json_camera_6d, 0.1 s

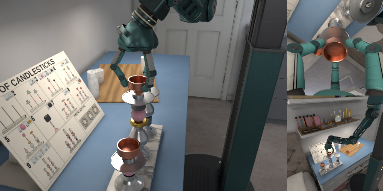R -14 -36 645, 0 90 44, 100 -1 3, 53, tips 0 -35 152, 30 17 152, -30 17 152. Base. Camera 1285, 1 -89 -45
{"arm": {"position": [-0.014, -0.036, 0.645], "rotation": [-0.038, -0.442, 0.896, 0.999, -0.014, 0.035], "gripper": 0.053, "thumb": [0.000, -0.035, 0.152], "index": [0.030, 0.017, 0.152], "middle": [-0.030, 0.017, 0.152]}, "base": [0.000, 0.000, 0.000]}

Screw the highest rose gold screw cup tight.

{"arm": {"position": [-0.015, -0.036, 0.643], "rotation": [0.444, -0.400, 0.802, 0.896, 0.202, -0.395], "gripper": 0.038, "thumb": [0.000, -0.029, 0.151], "index": [0.022, 0.012, 0.150], "middle": [-0.022, 0.012, 0.150]}, "base": [0.000, 0.000, 0.000]}
